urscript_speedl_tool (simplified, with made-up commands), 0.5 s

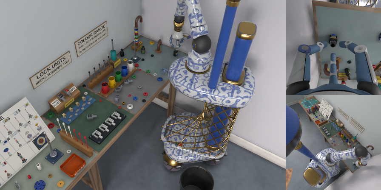R 253 1290 1755, 0 100 0, -86 0 -50, 36, tips 0 -26 146, 22 13 147, -23 13 147. Base. Camera 1376, 0 72 69, 100 0 0

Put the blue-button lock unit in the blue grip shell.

speedl(in_tool([-0.002, 0.000, 0.061, 0.00, 0.00, -0.02]), a=5)
rq_move(190)
set_thumb([0.000, 0.000, 0.000])
set_index([0.000, 0.000, 0.000])
set_middle([0.000, 0.000, 0.000])
set_base([0.000, 0.000, 0.000])
